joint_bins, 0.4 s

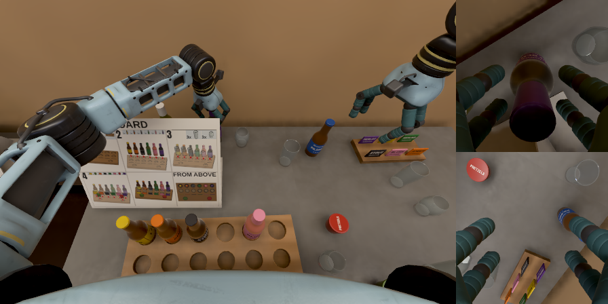R joints 109 75 -98 108 104 -97 5, 423 -332 1124, -5 10 -99, 87 49 1, 66, tips 18 -41 131, 19 41 131, -19 41 131, -19 -41 131. L joints 72 15 -76 65 67 -80 108, 592 51 965, 16 -10 -98, -50 -87 1, 47, tips 19 31 131, 19 -32 131, -19 -32 131, -19 32 131. Torso joints 782. Base. Head 0 57. Camera 124 -2 1468, 54 0 -84, 0 -100 0

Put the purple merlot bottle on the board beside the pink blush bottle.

128 128 128 128 128 128 128 150 128 128 128 128 128 128 128 128 128 128 128 128 123 126 127 122 125 133 126 75 128 123 128 128 132 128 128 132 128 128 124 128 128 128 128 128 128 128
